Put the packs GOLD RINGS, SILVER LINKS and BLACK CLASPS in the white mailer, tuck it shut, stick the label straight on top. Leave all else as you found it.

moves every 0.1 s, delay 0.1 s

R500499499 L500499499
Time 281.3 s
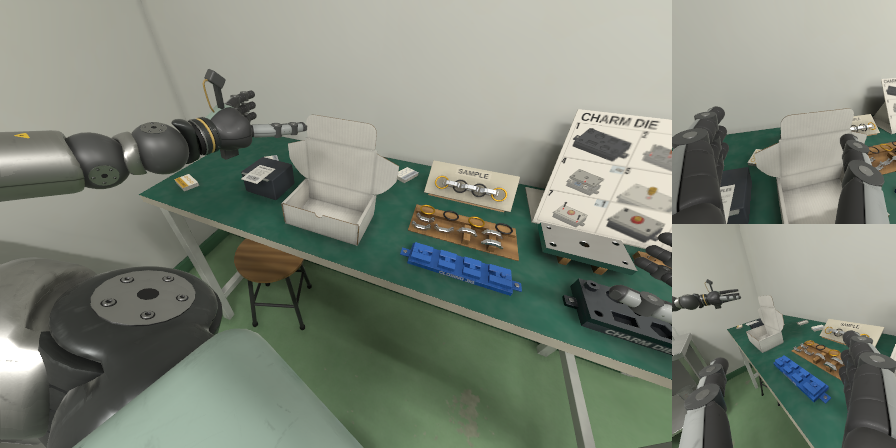C542 R594565293446507584584510553126t500425645i523574647m500574647r477574647e613605176 L463548384559506580580510440126t500576645i523426647m500426647r477426647e375520269

Li500498499r500498499
Li500490495r500490495
Li500486493r500486493
Li500481489r500481489
Li500485491r500485491
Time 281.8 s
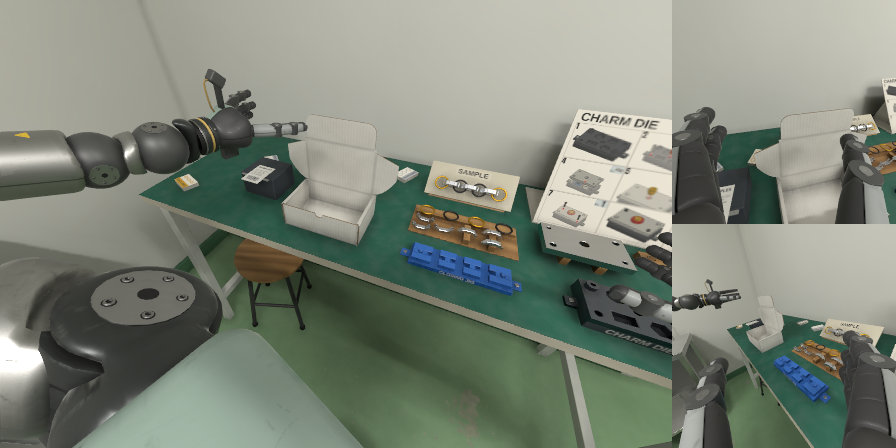C542 R594565293446507584584510553126t500425645i523574647m500574647r477574647e613605176 L463548384559506580580510440126t500576645i523415641m500426647r477415641e375520269

Li500488492r500488492
Li500491493r500491493
hold
hold
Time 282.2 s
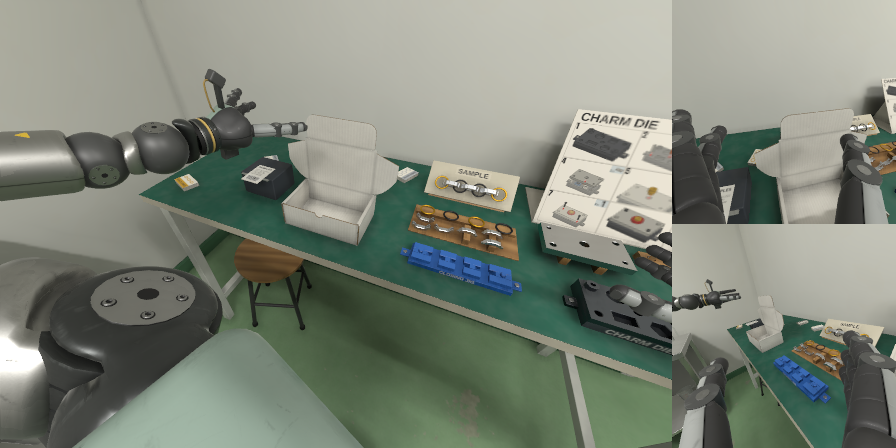C542 R594565293446507584584510553126t500425645i523574647m500574647r477574647e613605176 L463548384559506580580510440126t500576645i523400631m500426647r477400631e375520269

Ri500503499r500503499
Ri500511495r500511495
Ri500520489r500520489
Ri500519489r500519489
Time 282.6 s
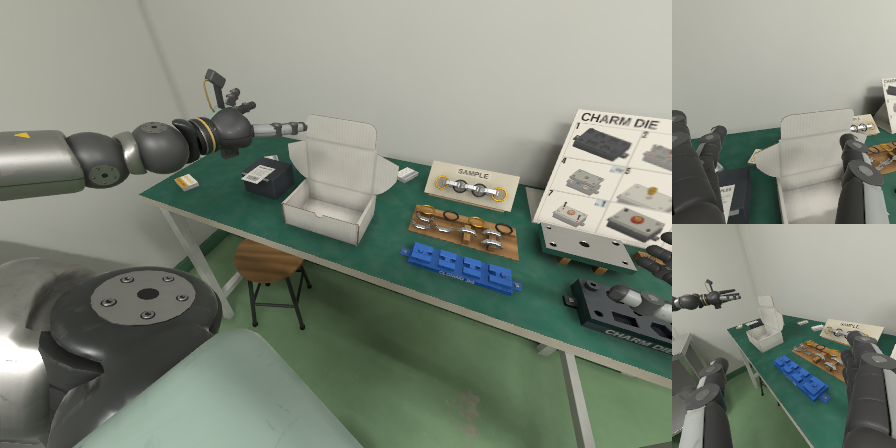C542 R594565293446507584584510553126t500425645i523580644m500574647r477580644e613605176 L463548384559506580580510440126t500576645i523398629m500426647r477398629e375520269

Ri500516489r500516489
Ri500511491r500511491
Ri500507494r500507494
hold
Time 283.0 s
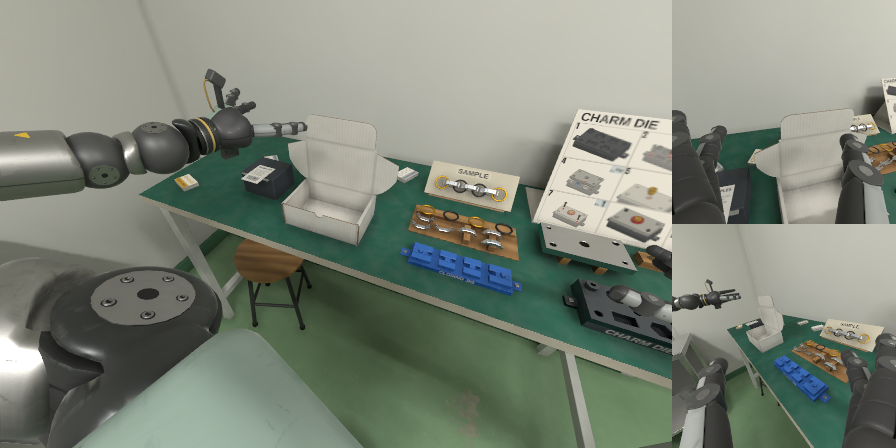C542 R594565293446507584584510553126t500424645i523600631m500574647r477600631e613605176 L463548384559506580580510440126t500576645i523398629m500426647r477398629e375520269

hold
R499498499 L499498499
R499496499e500496500 L499495499e500496500
R500492499e500492500 L499491498e500492501
R500488498e499488500 L500488498e500488501
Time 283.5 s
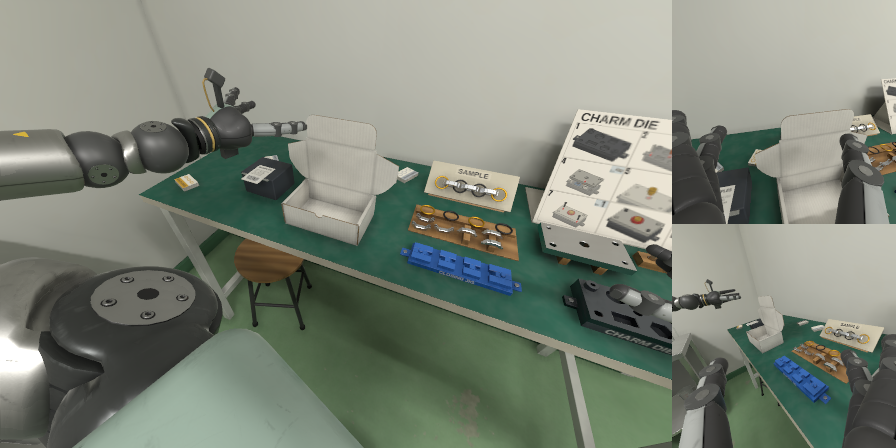C542 R594565293446507584584510553126t500424645i523602629m500574647r477602629e613605176 L463548384559506580580510440126t500576645i523398629m500426647r477398629e375520269

R499484498e500485500 L500484499e500485502
R499480499e500481500 L500480499e500481501
R500477499e501479501 L500477499e500479500
R500474499e502477502 L500474499e501478499
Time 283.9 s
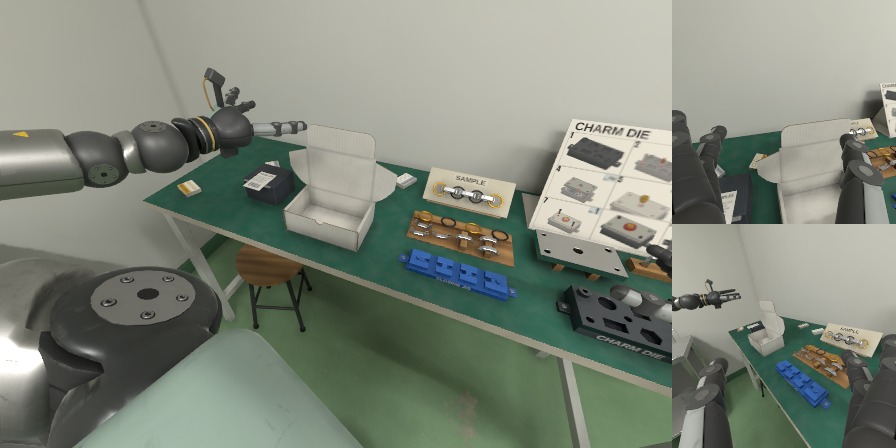C542 R594565293446507584584510553126t500424645i523602629m500574647r477602629e613605176 L463548384559506580580510440126t500576645i523398629m500426647r477398629e375520269

R500476499e502478502 L499476498e501478499
R500479499e500480500 L499479498e500480500
R500478499e500480500 L500478499e500480501
R499480499e500481500 L500480499e500481502
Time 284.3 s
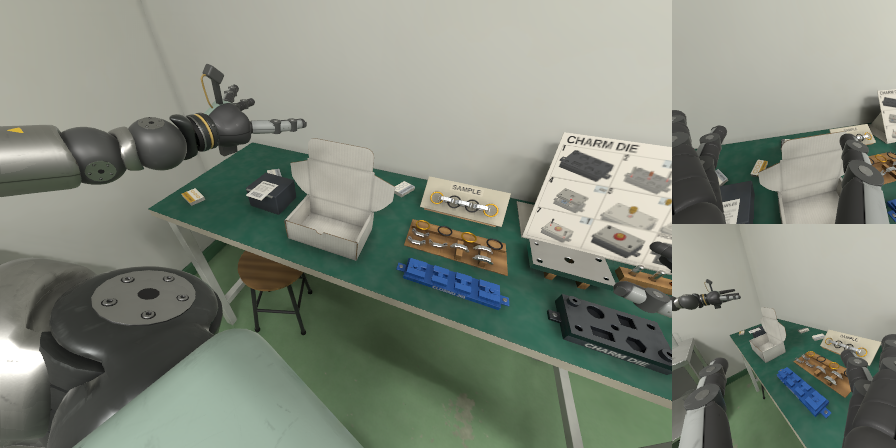C542 R594563293446507584584510553126t500424645i523602629m500574647r477602629e614604176 L463546384559507580580510441126t500576645i523398629m500426647r477398629e375519268

R499480499e500480500 L500479499e500480501
R500481498e499481500 L500480499e500480501
R500479498e500480500 L500479498e500480501
R500480499e500480500 L499480498e500481501
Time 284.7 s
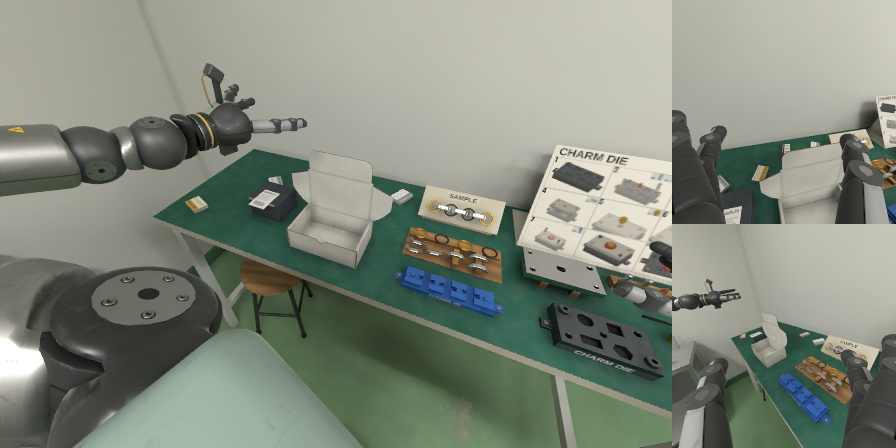C542 R594563293446507584584510553126t500424645i523602629m500574647r477602629e614604176 L463546384559507580580510440126t500576645i523398629m500426647r477398629e376519269

R499481499e499481500 L499480499e500481501
R499479499e500480500 L500478499e500480501
R500479499e500480500 L500479499e500480501
R500479498e500480500 L499480499e500480501
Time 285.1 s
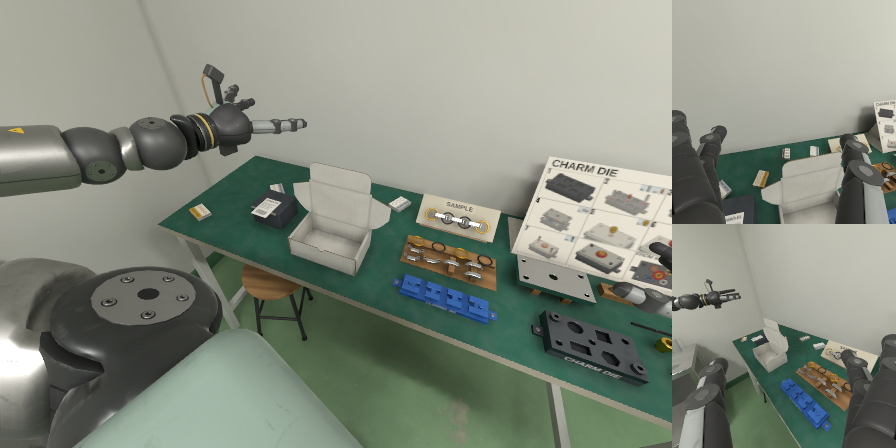C542 R594563293446507584584510553126t500424645i523602629m500574647r477602629e614604176 L463546384559507580580510440126t500576645i523398629m500426647r477398629e375520269

R500480498e499480500 L499480498e500480501
R499479499e500480500 L500479498e500480501
R499479499e500480500 L500479499e500480501
R500479499e500480501 L499479499e500480501
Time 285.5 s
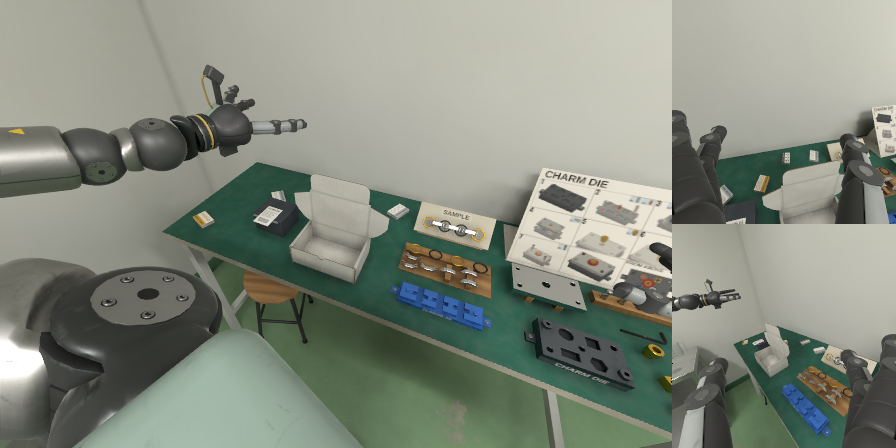C542 R594563293446507584584510553126t500424645i523602629m500574647r477602629e614604176 L463546384559506580580510440126t500576645i523398629m500426647r477398629e375520269

R500478499e500479501 L499477499e500479500
R500479498e500480500 L500479498e500480501
R499480498e500480500 L500479498e500480501
R499479499e500480500 L500479498e500480501
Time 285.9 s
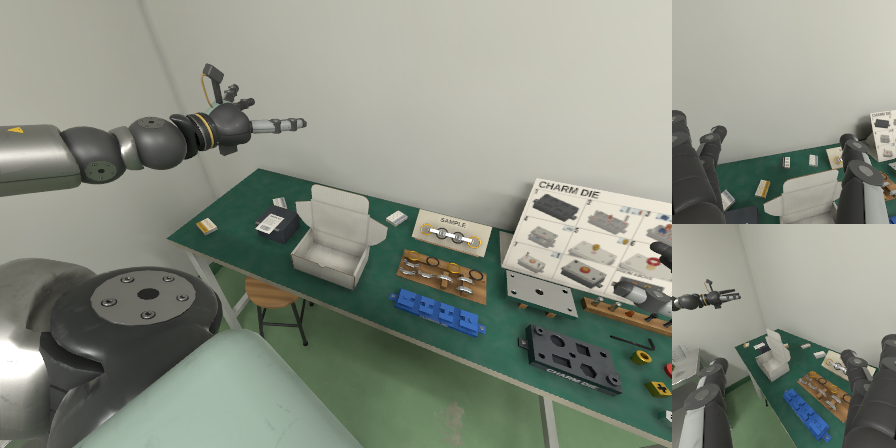C542 R594563293446507584584510553126t500424645i523602629m500574647r477602629e614604176 L463546384559507580580510440126t500576645i523398629m500426647r477398629e375520268

R500479499e500480500 L499479499e500480501
R500479499e500480500 L499479499e500480502
R500479498e500480500 L500479499e500480501
R499480498e500481500 L500479498e500480501
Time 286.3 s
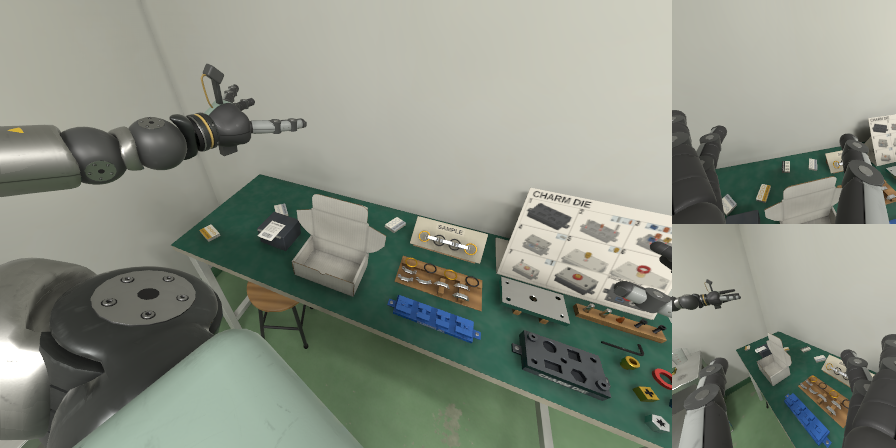C542 R594563293446507584584510553126t500424645i523602629m500574647r477602629e614604176 L463546384559507580580510440126t500576645i523398629m500426647r477398629e375520268

R499480499e500480500 L500480498e500480501
R500480499e500480500 L499480498e500480501
R500479498e500480500 L499479499e500480501
R499480498e500481500 L499480499e500481502
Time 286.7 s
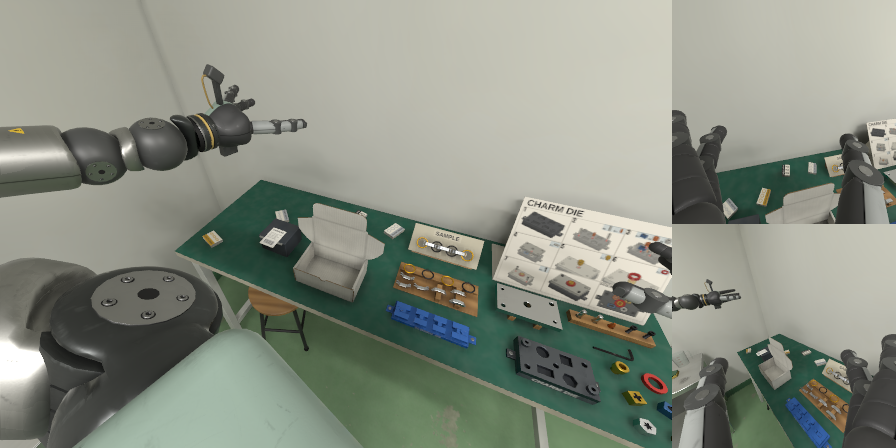C542 R594564293446507584584510553126t500424645i523602629m500574647r477602629e613604176 L463546384559506580580510440126t500576645i523398629m500426647r477398629e375519269

R499483499e499482499 L500483498e499482503
R500487499e498484498 L500486498e499484503
R500491499e498489499 L500490499e499489503
R500495498 L499495499e500496502
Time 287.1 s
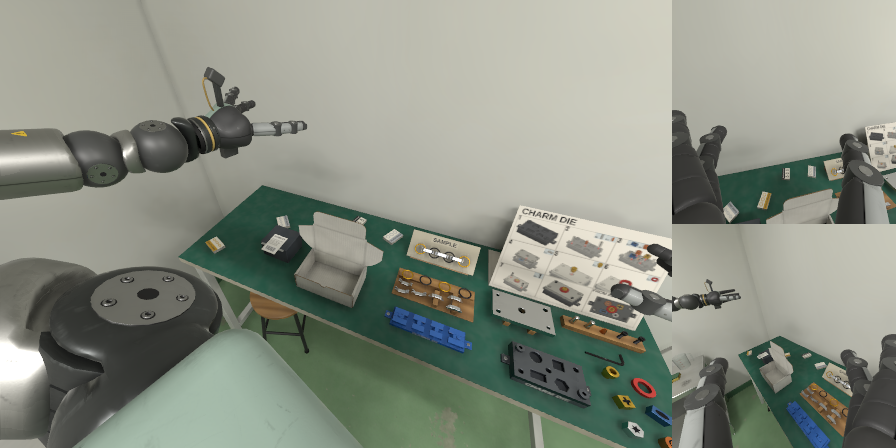C542 R594565293446507584584510553126t500424645i523602629m500574647r477602629e613605176 L463548384559506580580510440126t500576645i523398629m500426647r477398629e375520269

hold
hold
R499498499 L500498498
hold
hold
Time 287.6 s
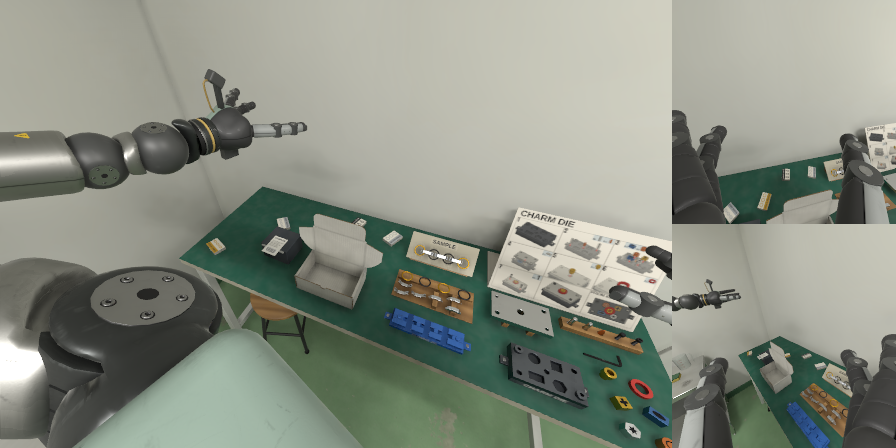C542 R594565293446507584584510553126t500424645i523602629m500574647r477602629e613605176 L463548384559506580580510440126t500576645i523398629m500426647r477398629e375520269

B503502499
B513507496
B527514492
B540519489
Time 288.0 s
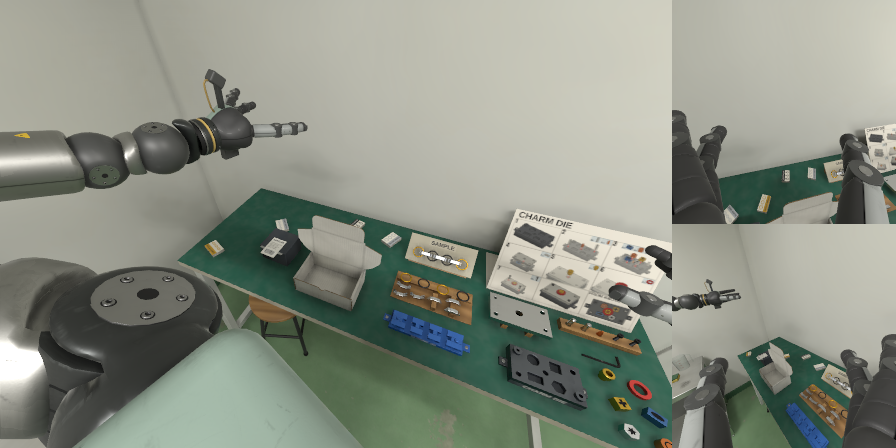C542 R594565294446507584584510553126t500424645i523602629m500574647r477602629e613605177 L463547384559506580580510441126t500576645i523398629m500426647r477398629e375521270

B547523487
B549524487
B546523487
B538519489
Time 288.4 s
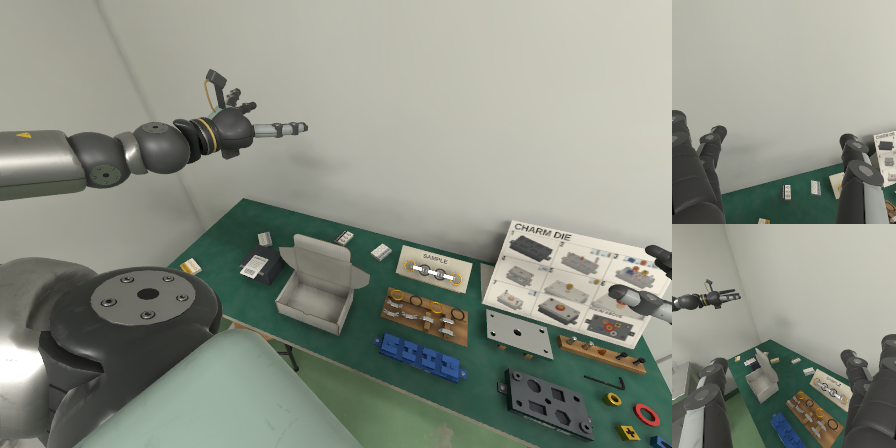C543 R594565293446507584584511553126t500424645i523602629m500574647r477602629e612605172 L463549384559507580580510440126t500576645i523398629m500426647r477398629e374520265

B526513492
B511506497
hold
hold
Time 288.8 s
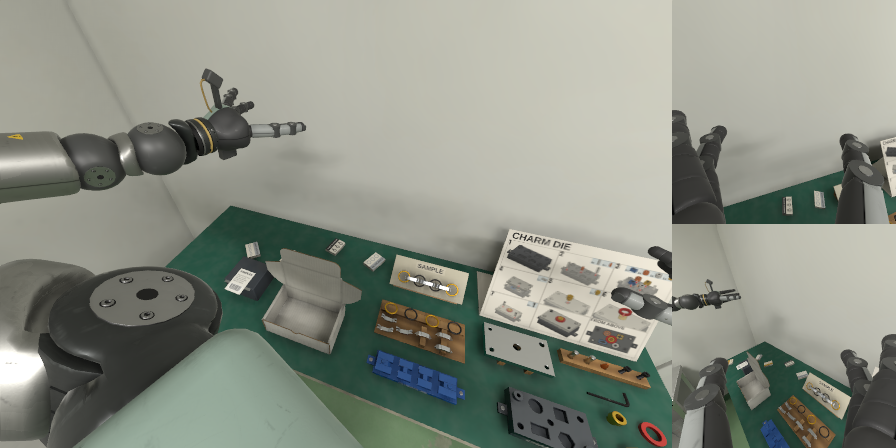C543 R594565292446507584584510553126t500424645i523602629m500574647r477602629e612605173 L463548382559507580580510440126t500576645i523398629m500426647r477398629e374520265

hold
hold
hold
hold
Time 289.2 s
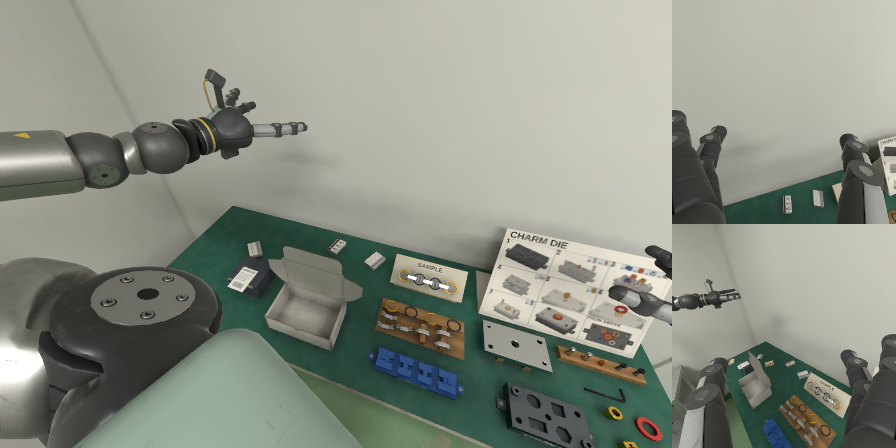C542 R594565293446507584584510553126t500424645i523602629m500574647r477602629e613605177 L463548384559506580580510440126t500576645i523398629m500426647r477398629e375520270

hold
hold
hold
Rt500501500m500499500 L494506503488495492500t500499500m500501500
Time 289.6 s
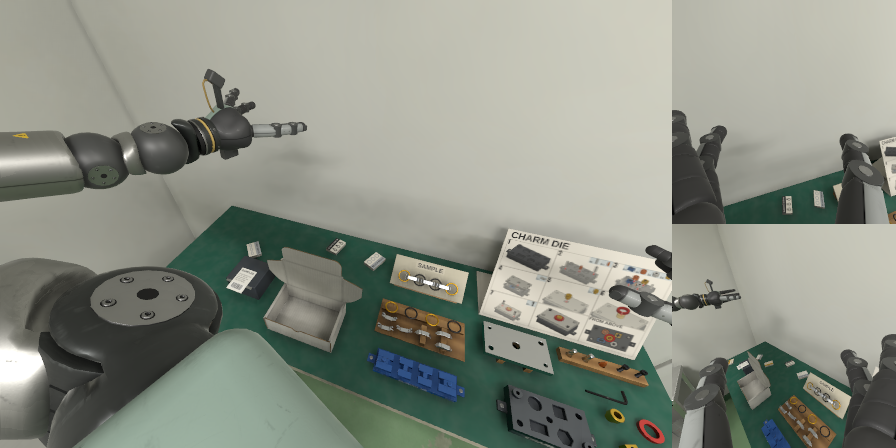C542 R594565293446507584584510553126t500424645i523602629m500574647r477602629e613605176 L463548384559506580580510440126t500576645i523398629m500426647r477398629e375520269

Rt500504500m500496500 L490515511475490485500t500496500m500505500
Rt500508500m500493500 L489519514471487482500t500492500m500508500e507486508
Rt500510500m500491500 L488520514470484480500t500490500m500510500e506489511
Rt500511500m500490500 L486521513470480478500t500490500m500510500
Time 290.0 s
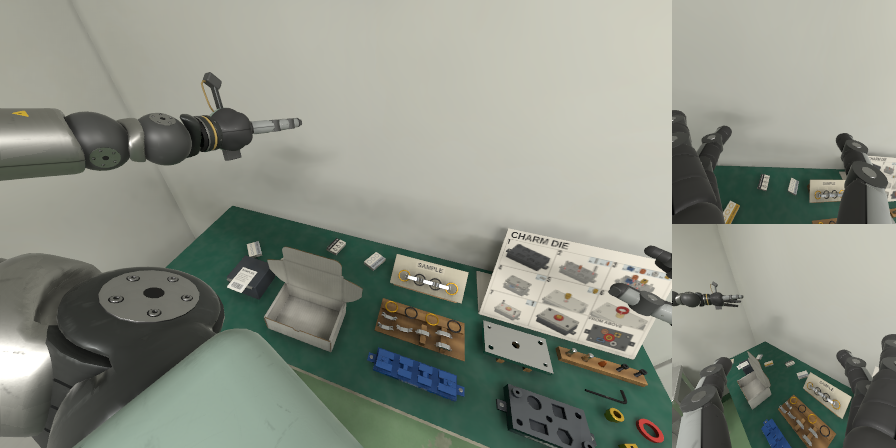C542 R594565293446507584584510553119t500431645i523602629m500568647r477602629e613605176 L459555389550523583586473456119t500569645i523398629m500433647r477398629e377516271

Rt500509500m500489500 L485522513471477478500t500491500m500510500
Rt500507499m500490499 L487524513473474478500t500493500m500510500
Rt500506499m500489499 L489525514475472477500t500494500m500511500
Rt500506500m500489500 L489528516477469476500t500494499m500504500
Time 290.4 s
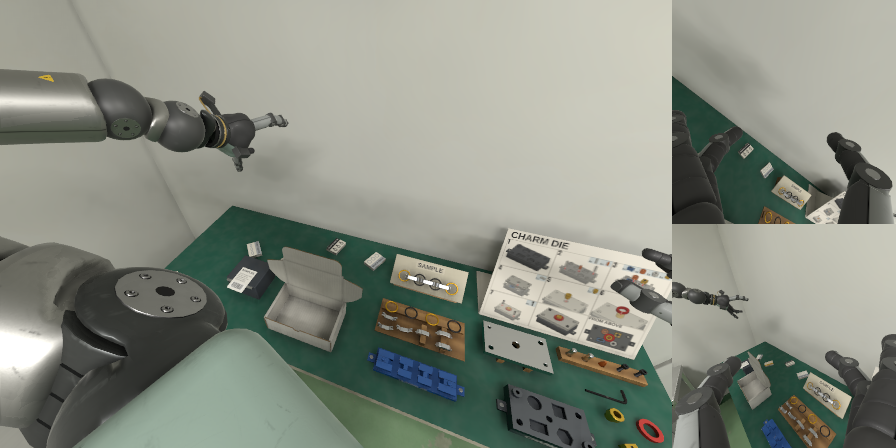C542 R594565293446507584584510553096t500441645i523602629m500554647r477602629e613605176 L453566396532546583576436506096t500559646i523398629m500446647r477398629e382510280

Rt500507500m500489500 L489530516480467477500t500493499m500504500
Rt500508500m500489500 L489532515483465476500m500500499
Rt500509500m500489500 L489533514486464476500t500497501i500502501m500513500r500502501
R499499498t500509500m500489500 L489534514489462476500t500502500i500499500m500501500r500499500
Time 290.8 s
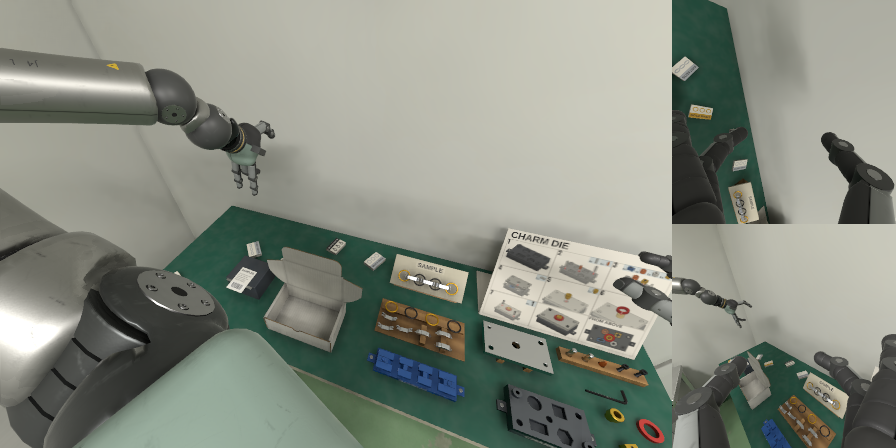C542 R594565293446507584584510553075t500448645i523602629m500541646r477602629e613605175 L448580403511562578533424556085t500553645i523398629m500451646r477398629e387509296

Rt500509500m500488500 L490535514492461476500t500499500i500499499m500499500r500499499
Rt500509500m500488500 L491537514495461475500m500499500
Rt500509500m500495500 L491538514498462476500t500496500m500498500
Rt500509500m500495500 L491539513500461476500m500499500
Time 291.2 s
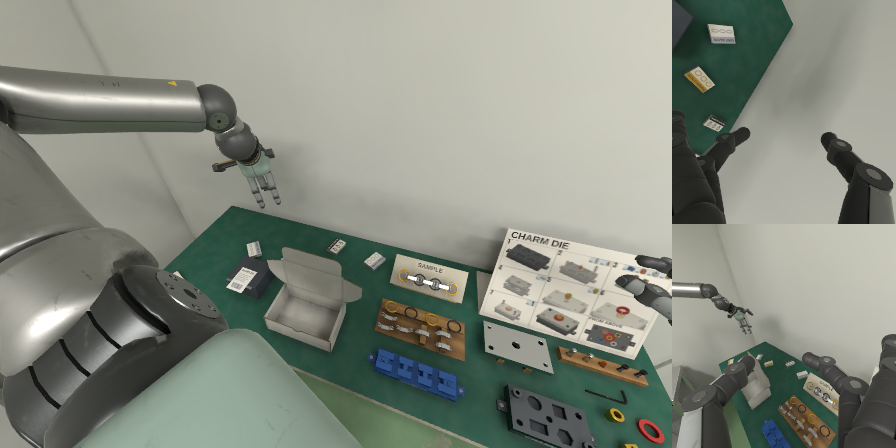C542 R594565293446507584584510553052t500458645i523602629m500527647r477602629e613605175 L444597410493570571469431565082t500552645i523398629m500453647r477398629e391520314

Rt500510499 L491538512502461476500t500498500
Rt500511499 L491538511505461476500
Rt500503499m500496499 L492538510507462476500
Rt500510498i500497503m500483495r500497503 L492540509508462475500
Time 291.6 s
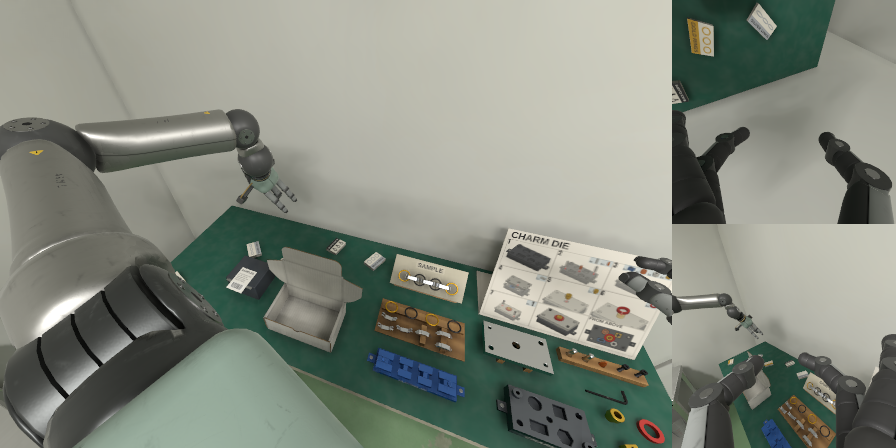C542 R594565293446507584584510553038t500469645i523602629m500524646r477602629e613605175 L440614416479573565417452528080t500550645i523397629m500452647r477397629e394542327

Rt500502500i500501500m500501500r500501500 L492538508509463476500
Rt500504501 L493537507511463476500
L493537507512463475500
L492538506513462474500
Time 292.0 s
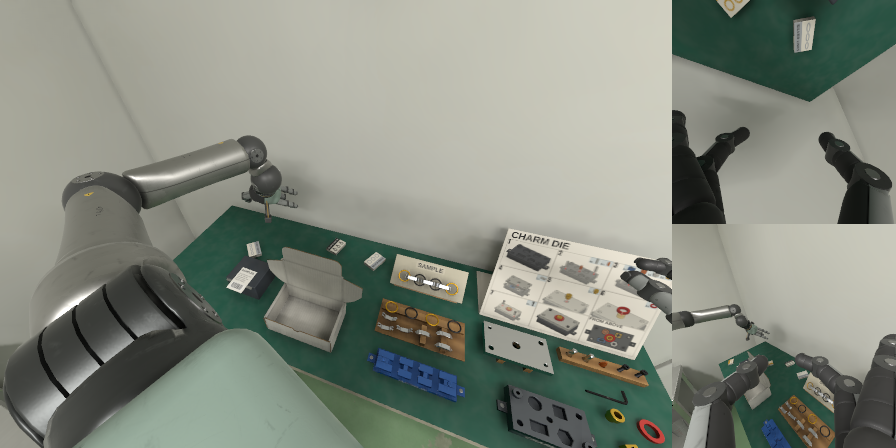C542 R594565293446507584584510553032t500473645i523602630m500522646r477602630e613605175 L436632421471574561405488470080t500550645i523397629m500452647r477397629e398565330

Rt500501500 L492535505513463475500
L491535504514463474500
Ri500502498r500502498 L491532503515464474500
L491532501515463473500
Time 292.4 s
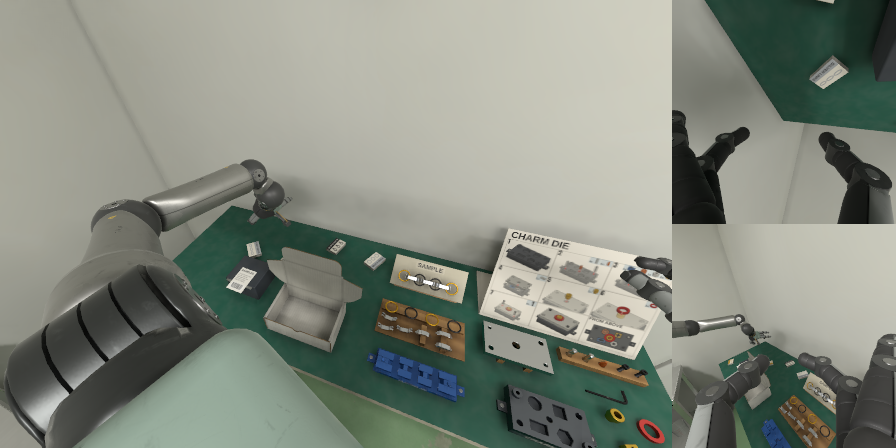C542 R594565293446507584584510553032t500474645i523601631m500524646r477601631e613605175 L432648423467575558439530426080t500550645i523397629m500452647r477397629e402579329

L490530501515463473500
L490528500514464474500
L489527499513465474500
L489526498513463473500
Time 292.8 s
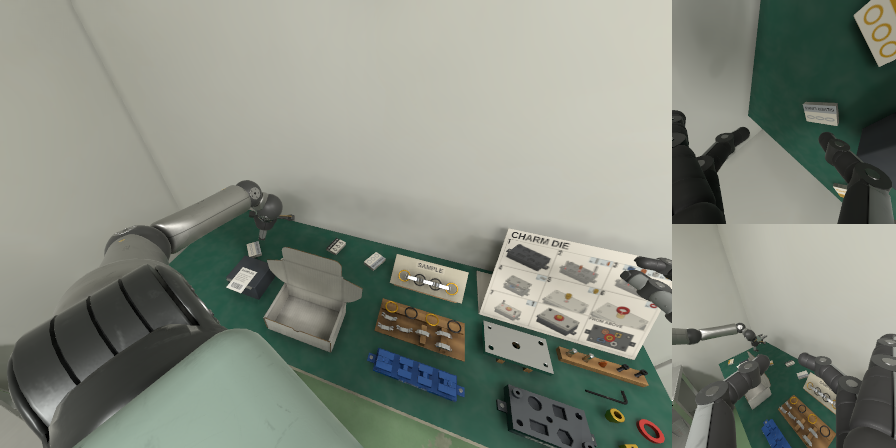C542 R594565293446507584584510553032t500474645i523601631m500524646r477601631e613605175 L427662425466577555505559420080t500550645i523397629m500452647r477397629e403591325

L489522497513464473500
L488521496512464473500
L487520496511464473500
L488517496509464474500
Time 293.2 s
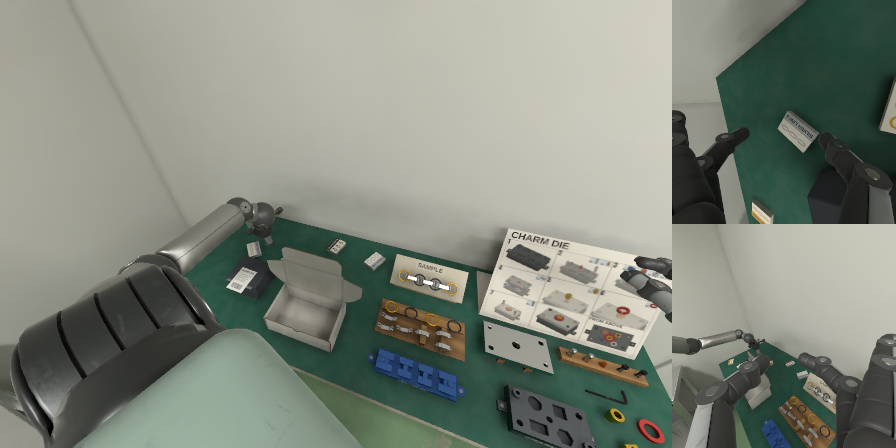C542 R594565293446507584584510553032t500474645i523601631m500524646r477601631e613605175 L422673424470581551567555451080t500550645i523397629m500452647r477397629e406603318

L487516495508464474500
L488514494507465475500
L488512494506466476500
L487510494504467478500
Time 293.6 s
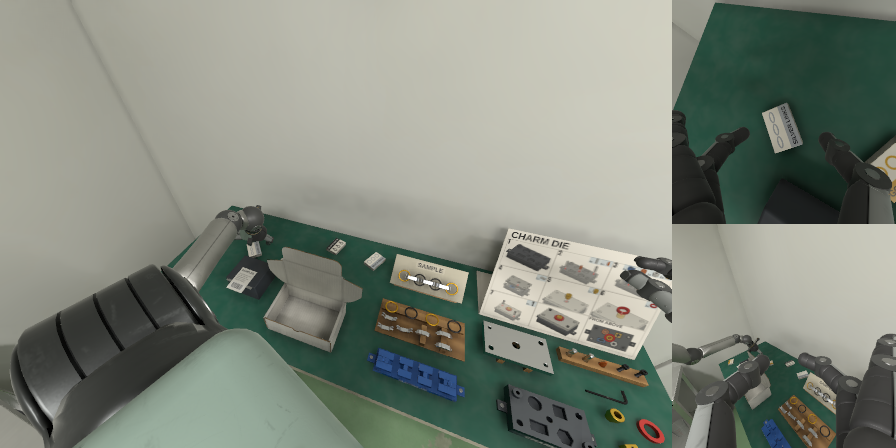C542 R594565293446507584584510553032t500474645i523601631m500524646r477601631e613605175 L416680422478586545597524503080t500550645i523397629m500452647r477397629e412615311

L488509494502470480500
L494505496501482488500
L498501498500494496500
hold
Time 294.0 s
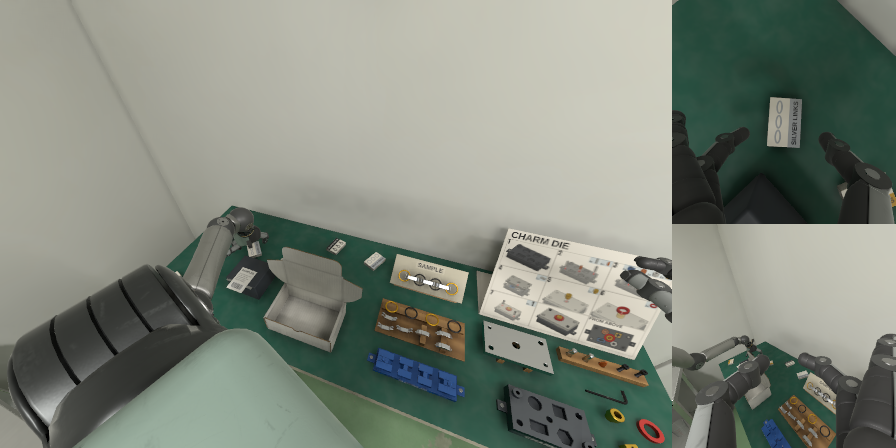C542 R594565293446507584584510553032t500474645i523601631m500524646r477601631e613605175 L412684421484590541593499537080t500550645i523397629m500452647r477397629e420621309

hold
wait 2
R500499497 L500497499
L500496499
R500499497
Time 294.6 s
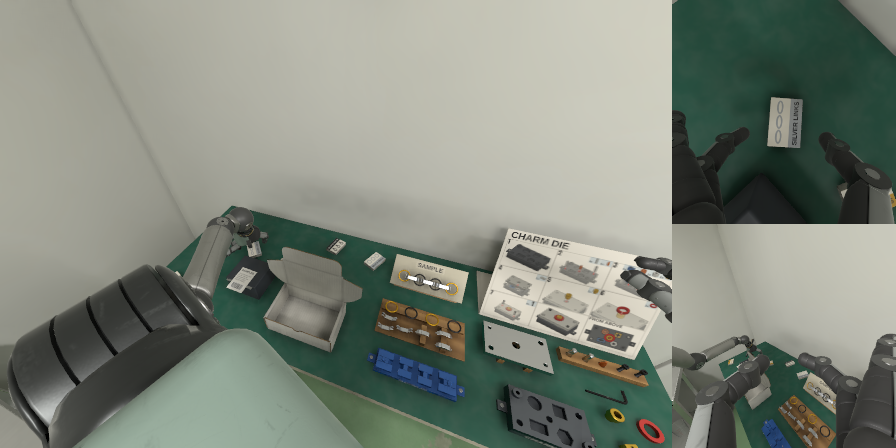C542 R594565293446507584584510553032t500474645i523601631m500524646r477601631e613605175 L412684421484590541593500537080t500550645i523397629m500452647r477397629e420621309

hold
hold
hold
L499510502t500497500m500503500
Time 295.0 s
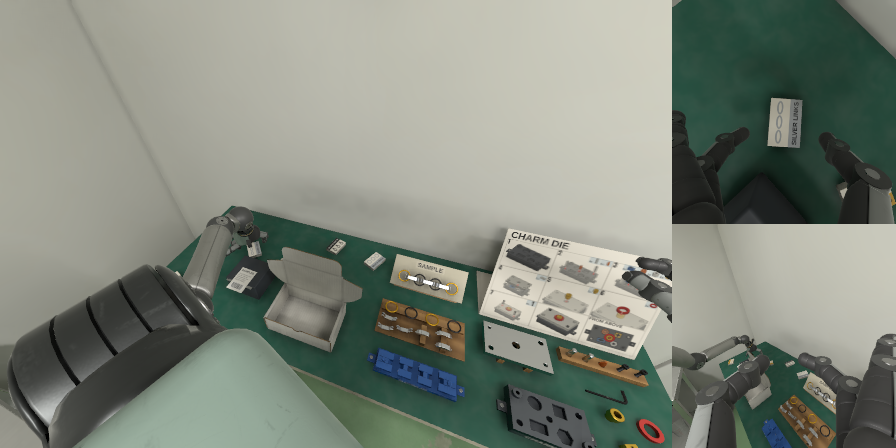C542 R594565292446507584584510553032t500474645i523601631m500524646r477601631e613605175 L412683421484590541593500537080t500550645i523397629m500452647r477397629e420621309

L498521505t500494500m500507500
L497523506t500491500m500510500
L497519505t500490500m500511500
L498512502t500492500m500511500
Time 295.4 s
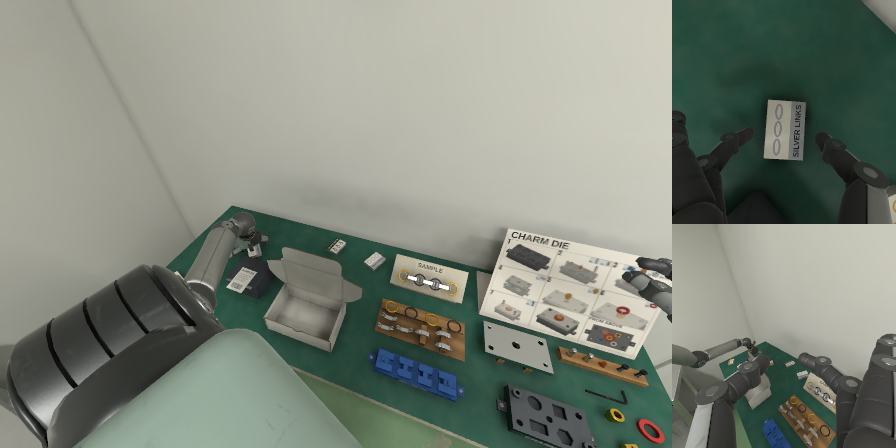C542 R594565292446507584584510553032t500474645i523601631m500524646r477601631e613605175 L411692423484590540593500537067t500544645i523397629m500460647r477397629e421619312

Lt500493500m500512500
Lt500492500m500505500
Lt500490500m500505500
Lt500499499m500503499
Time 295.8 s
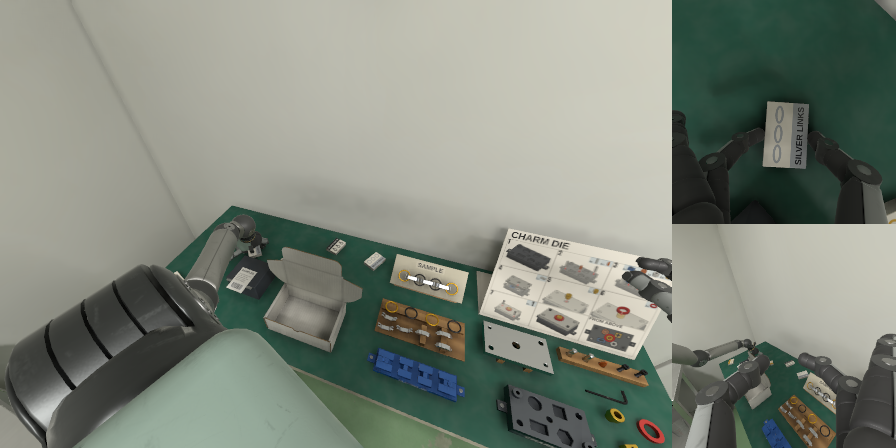C542 R594565292446507584584510553032t500474645i523601631m500524646r477601631e613605175 L411694424484590541593500537048t500536645i523397629m500470647r477397629e422619314

Lt500497499i500503503m500510498r500503503
Lt500494498i500506505m500517496r500506505
Lt500491498i500506505m500516496r500506505
L500498499t500488498i500506505m500517496r500506505
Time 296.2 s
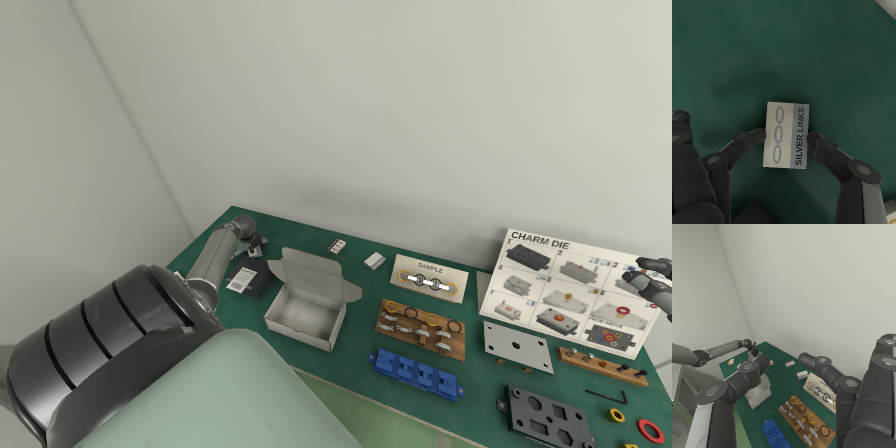C542 R594565292446507584584510553032t500474645i523601631m500524646r477601631e613605175 L411694424484590541593500537045t500535645i523401632m500473647r477401632e422619314

Li500506505r500506505
Li500507505r500507505
Li500507505r500507505
L500496499i500507504r500507504
